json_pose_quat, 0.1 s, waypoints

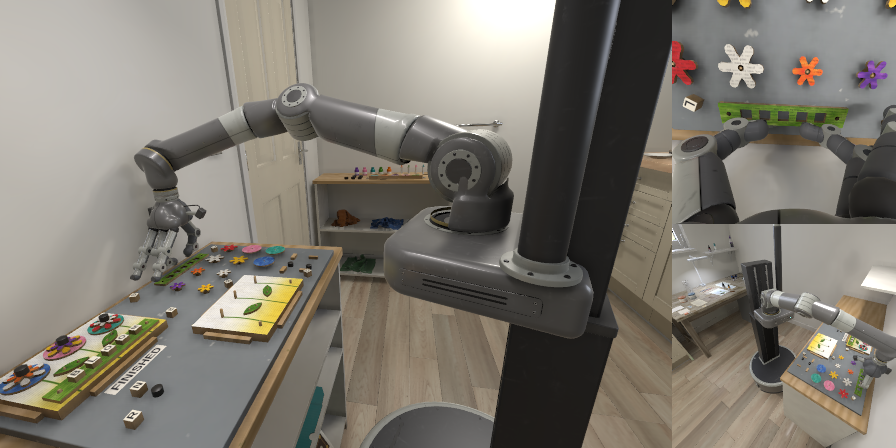R 775 168 47, 0 0 -100, -34 94 0, 37, tips 0 -31 158, 30 125 157, 0 29 160, -30 125 157. Base. Camera -38 593 401, 52 -79 -32, -84 -54 -5
{"arm": {"position": [0.775, 0.168, 0.047], "rotation": [0.001, -0.173, 0.985, -0.001], "gripper": 0.037, "thumb": [0.000, -0.031, 0.158], "index": [0.030, 0.125, 0.157], "middle": [0.000, 0.029, 0.160], "ring": [-0.030, 0.125, 0.157]}, "base": [0.000, 0.000, 0.000]}

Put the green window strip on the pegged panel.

{"arm": {"position": [0.774, 0.167, 0.025], "rotation": [0.000, -0.171, 0.985, -0.002], "thumb": [0.000, -0.032, 0.158], "ring": [-0.030, 0.124, 0.157]}}
